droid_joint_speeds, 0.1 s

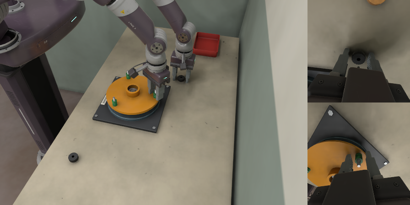R joints -20 56 23 62 -1 40 -40, 523 -21 78, -1 -1 -100, 87 -50 0, 34. L joints -2 71 20 50 0 40 96, 570 171 12, 0 0 -100, 100 8 0, 46. Torso joints 832. Base. Camera 757 -650 737, -25 64 -73, 93 36 0

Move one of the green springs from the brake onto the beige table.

[-0.01, 0.01, 0.00, -0.01, 0.00, 0.00, 0.01, 0.64, 0.00, 0.00, 0.00, 0.00, 0.00, 0.00, 0.00, 0.50, 0.000, 0.000, 0.000, 0.00]
